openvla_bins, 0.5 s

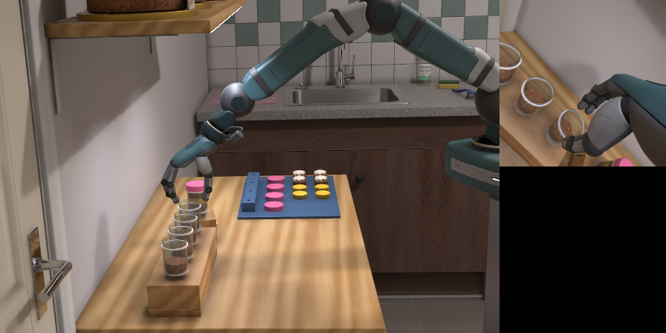R -131 66 1635, 4 96 26, -100 5 -5, 50, tips 15 15 124, 21 78 125, 4 82 125. Base. Camera 643, -3 -96 -26

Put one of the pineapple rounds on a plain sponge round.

136 116 132 128 131 129 130 128 128 128 128 128 128 128 126 128 128 128 128
